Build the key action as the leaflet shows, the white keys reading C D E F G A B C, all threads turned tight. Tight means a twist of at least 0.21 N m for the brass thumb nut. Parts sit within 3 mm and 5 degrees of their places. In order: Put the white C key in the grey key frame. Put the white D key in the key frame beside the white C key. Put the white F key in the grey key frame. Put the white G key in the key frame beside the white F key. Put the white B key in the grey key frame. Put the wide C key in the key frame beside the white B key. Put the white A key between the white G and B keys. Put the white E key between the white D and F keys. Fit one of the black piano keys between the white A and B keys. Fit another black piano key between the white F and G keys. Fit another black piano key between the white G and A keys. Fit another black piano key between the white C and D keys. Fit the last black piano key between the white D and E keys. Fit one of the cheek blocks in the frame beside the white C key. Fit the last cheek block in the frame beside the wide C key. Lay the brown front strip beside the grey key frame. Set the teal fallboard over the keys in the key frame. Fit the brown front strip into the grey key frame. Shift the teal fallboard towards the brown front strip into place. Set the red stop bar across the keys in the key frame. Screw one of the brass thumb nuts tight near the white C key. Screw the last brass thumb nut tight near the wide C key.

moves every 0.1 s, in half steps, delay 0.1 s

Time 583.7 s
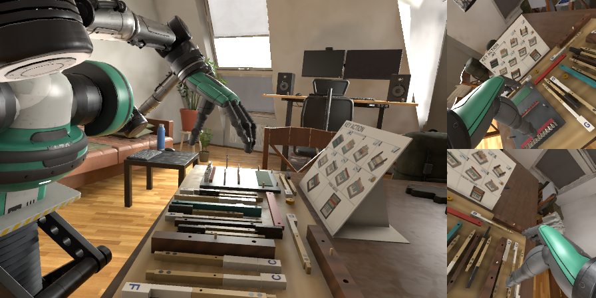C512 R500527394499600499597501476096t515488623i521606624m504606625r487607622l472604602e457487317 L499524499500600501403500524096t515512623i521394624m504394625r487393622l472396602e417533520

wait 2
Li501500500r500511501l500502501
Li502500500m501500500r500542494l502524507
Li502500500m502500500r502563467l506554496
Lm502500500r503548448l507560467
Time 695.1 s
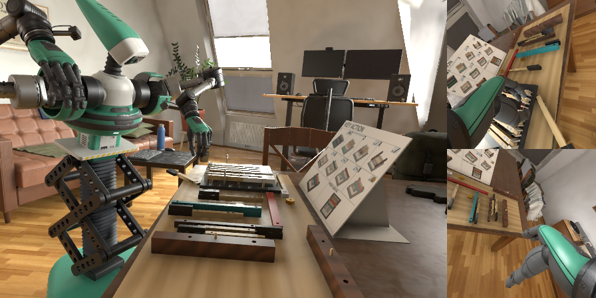C512 R411513419500600500584500446096t515488623i521606624m504606625r487607622l472604602e318508439 L480558512503600498441503581025t515473624i524433626m506433625r490460566l478461560e487488613

L499502487498578501500
L498500491498578501500
L493500495498578501500e508532503
L489500502500578503500e512544495
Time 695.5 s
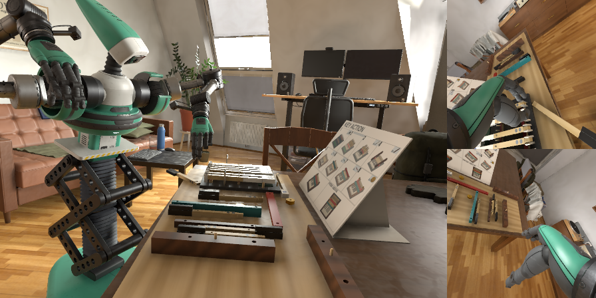C512 R411513419500600500584500446096t515488623i521606624m504606625r487607622l472604602e318508439 L481558509501600497492503600025t515473624i524433626m506433625r490460566l478461560e486490616

L484502509500580503500
L482502513500580503500
L479510516498578501500
L480524517498570501500e512526471
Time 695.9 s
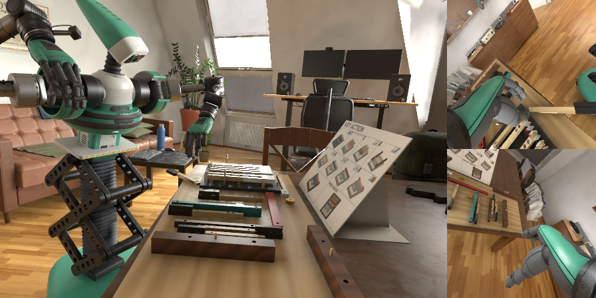C512 R411513419500600500584500446096t515488623i521606624m504606625r487607622l472604602e317507440 L478558510499600497545503589025t515473624i524433626m506433625r490460566l478461560e489498614

L485552513501552502500
L491574508501532502500
L494570505500516500500
L497548503
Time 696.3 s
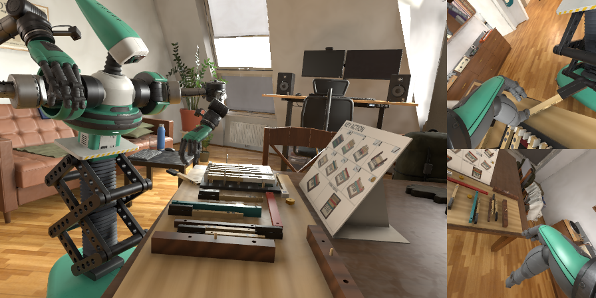C512 R411513419500600500584500446096t515488623i521606624m504606625r487607622l472604602e318508439 L475567513497600498574503567025t515473624i524433626m506433625r490460566l478461560e491504609

L498522501
hold
hold
hold
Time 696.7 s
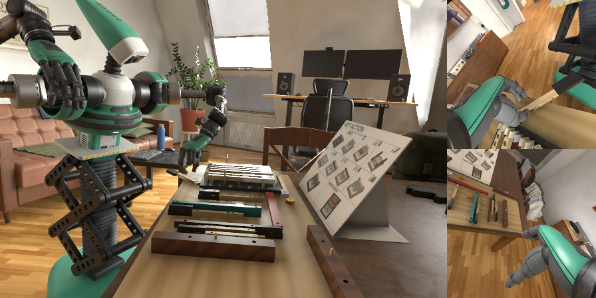C512 R411513419500600500584500446096t515488623i521606624m504606625r487607622l472604602e318508439 L474574513498600497576503565025t515473624i524433626m506433625r490460566l478461560e491507608

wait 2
Rr500498500
Ri501500500m501500500r500475500l501490505
Ri502500500m502500500r501445484l504460505
Ri502500500r502443458l507439483
Rr502465448l506451456 L500500500
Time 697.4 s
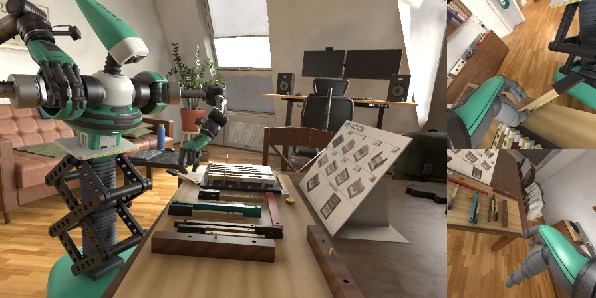C512 R411513419500600500584500446096t515488623i522605624m505606625r488575619l473587609e318508439 L474574513498600497576503565025t515473624i524433626m506433625r490460566l478461560e491507608

Rr501489468l503479458
Rr501499490l500497478
Rr501500498l500501492
Rr500500498 L502502499
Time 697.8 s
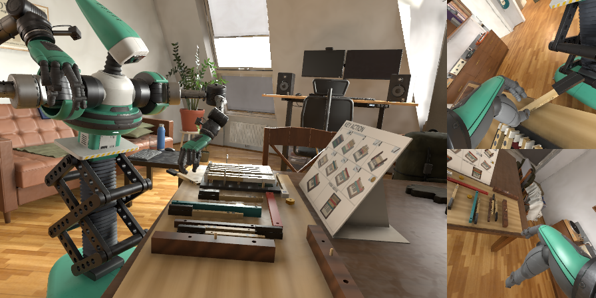C512 R411513419500600500584500446096t515488623i523606624m506606625r490540570l479538564e318508439 L474574513498600497576503565025t515473624i524433626m506433625r490460566l478461560e491507608

Rr500500496l500501497 L506510495
Rr500500498 L511518491502498499500
Rr500500498 L509524492
L505526496e502504493
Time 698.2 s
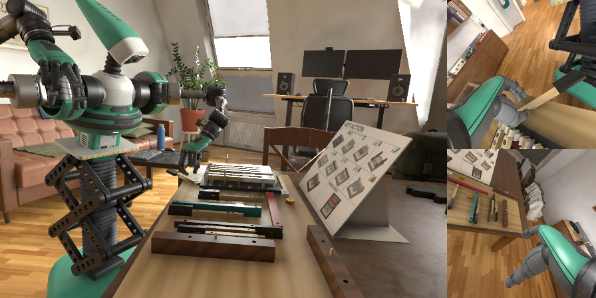C512 R411513419500600500584500446096t515488623i523606624m506606625r490540567l478539560e318508439 L476576512498600498576503565025t515473624i524433626m506433625r490460566l478461560e492508606

L500526500e502504496
L500520500
L501512502
hold
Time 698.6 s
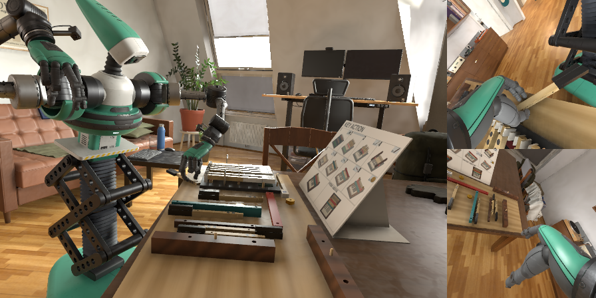C512 R411513419500600500584500446096t515488623i523606624m506606625r490540566l478539559e318508439 L476581512498600498575502566025t515473624i524433626m506433625r490460566l478461560e492509605

hold
L498500501
Ri500498501 Li500501500
Rt500506501i500491501m500494500 Lt500495500i500506500m500505500
Rt500511501i500486501m500488500
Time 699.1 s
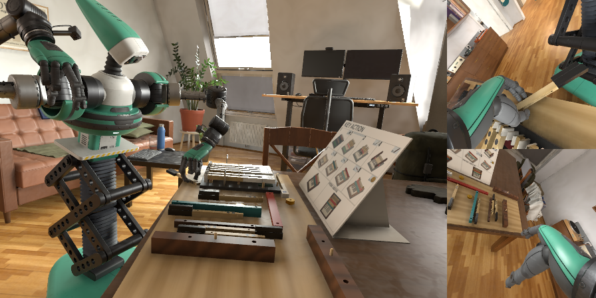C512 R411513419500600500584500446096t515488623i523604625m506606625r490540566l478539559e318508439 L476582512498600498575502566025t515473624i524434626m506433625r490460566l478461560e492509605

Rt500511501i501488500m500488500 Li500506500m500505500
Rt500512500i501490500m500488500 Lt500497500i500506500m500505500
Rt500512500i500489500m500488500 Lt500497500i500501499m500505500
Rt500512500i500489500m500488500 Lt500501500m500505500
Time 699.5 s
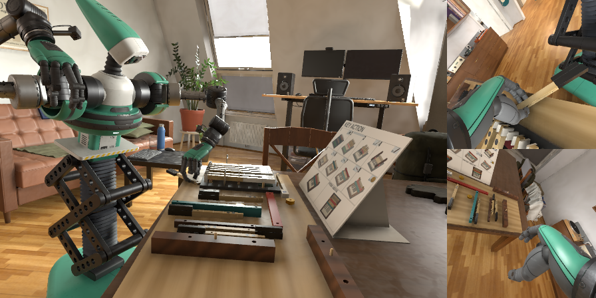C512 R411513419500600500584500446070t515503624i524587626m506590625r490540566l478539559e318508439 L476582512498600498575502566014t515469624i524441626m506440625r490460566l478461560e492509605

Rt500512500i500489500m500488500 Lt500496499i499505499m500501499
Rt500511500i500488500m501488500 Lt501489497i499508499m500504498r500500498l501500498
Rt500510500i500494500m501488500 Lt501483494i498510497m499506496r500500497
Rt500509500i500495500m500495500 Lt502482494i498510497m499507497l501500497
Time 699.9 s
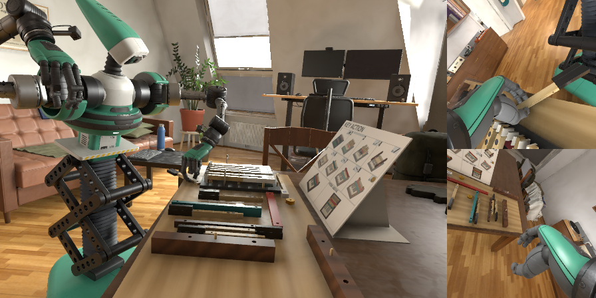C512 R411513419500600500584500446040t515518624i524572626m506574625r490540566l478539559e318508439 L476582512498600498575502566012t515468624i524442626m506441625r490460565l479461559e492509605

Rt500503500m500497500 Lm500507497r500500497
Rt500503500 Lr500500497l501500497
Rt500503499i500497499m500496499 Li498510496r500500497
Rt500502500i500499500m500499500 Lr500500497l500500498
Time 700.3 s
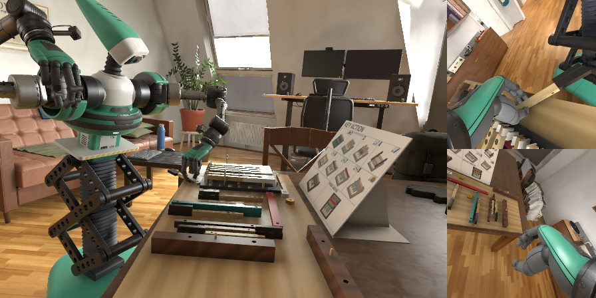C512 R411513419500600500584500446030t515524624i524569626m507569625r490540566l478539559e318508439 L476582512498600498575502566011t515468624i524442626m507441625r491460561l480461555e492509605

Lr500500497l500500498
Ri500501500
L500488500r499499498l500499498
L500468500
L500438500
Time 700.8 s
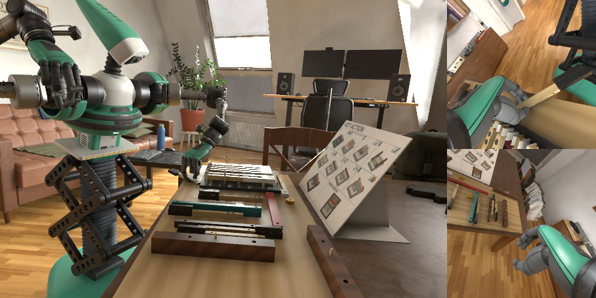C512 R411513419500600500584500446028t515525624i524568625m507568625r490540566l478539559e318508439 L476581512498600498575502566011t515468624i524442626m507441625r490460558l479460553e492509605

L500410500m499507497r500499499l500499499e496464514
L502398499500492500500e493454517
L503402495500482500500
L506420489500464500500r500498499l500499499
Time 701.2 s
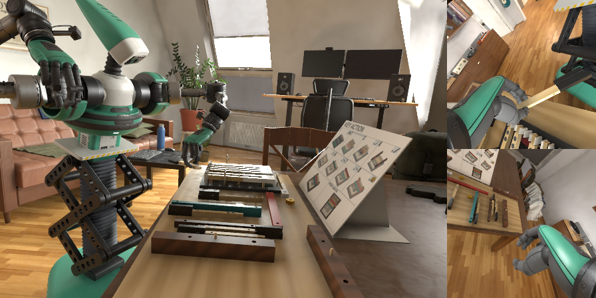C512 R411513419500600500584500446028t515525624i524568625m507568625r490540566l478539559e318508439 L476565512499600498574503567011t515468624i524442626m507441625r490459556l478459551e491503608

L508442485503448500500
R511502506503500503500 L513456481503434500500
R527504516504500507500e512498492 L514458477502428499500e486452515
R555510532509500513500 L516460478500426500500e484446509
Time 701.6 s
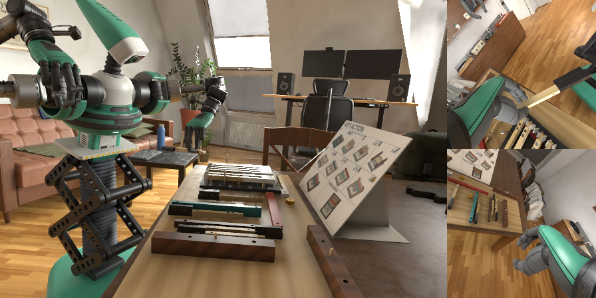C512 R411513420500600501584500446028t515525624i524568625m507568625r490540566l478539559e318507439 L478552509500600498549502587011t515468624i524442626m506441625r490457556l478458551e489496612

R582516548513500521500e600476447 L514462480500428500500e480444502
R601518558517500525500 L514468483496434501500
R606520561515500527500 L512476484487438501500
R606524564518500527500 L512486487476440497500
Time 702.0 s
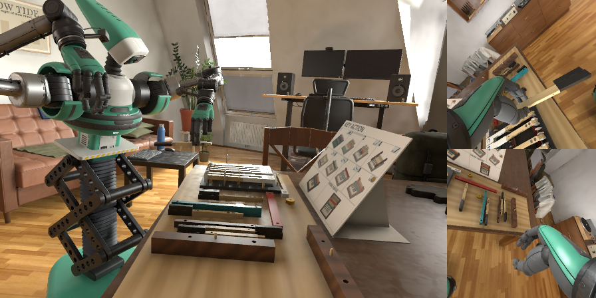C512 R425515428487599508583515447028t515525624i524568625m507568625r490540566l478539559e336503430 L481545504500600498502502600011t515468624i524442626m506441625r490457556l478458550e486486613

R605522565517500525500 L509494489467442492500
R603522564517500525500e638478499 L506500489463444488500
R602524562517500525500e637476513 L505504488460442485500
R602522562517500525500 L505502485459440477500
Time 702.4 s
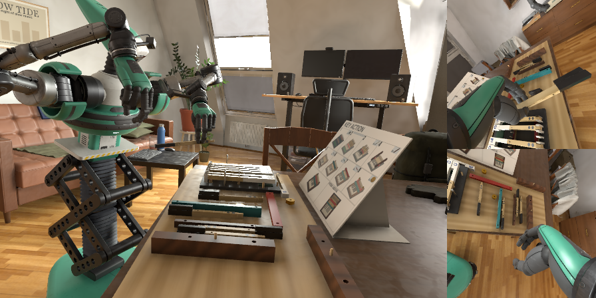C512 R445520441469593520578537450028t515525624i524568625m507568625r490540566l478539559e364498426 L484543501509597480464522590011t515468624i524442626m506441625r490457556l478458550e485484616

R603524564517498525500 L505502482461440473500
R603524564517498525500e632478554 L504498480465444472500
R603524564517500525500e627478569 L504500483472452474500
R598522560515502524500 L501500489480462477500
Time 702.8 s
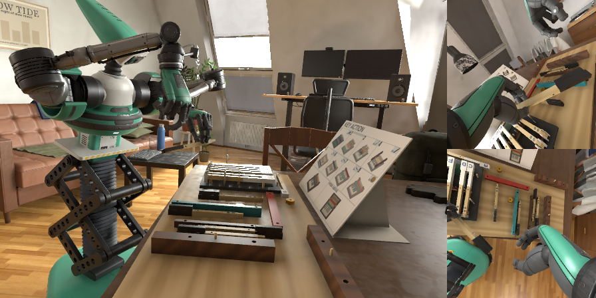C512 R465524454452582530570557456028t515525624i524568625m507568625r490540566l478539559e392495434 L486543498536586464439551561011t515468624i524443626m506441625r490457556l478458550e490490604

R593522557514500522500 L500502494488472484500
R579526553514500519500 L502502496492482488500t504483495i498511496
R553538552512500516500
R527546543508500512500
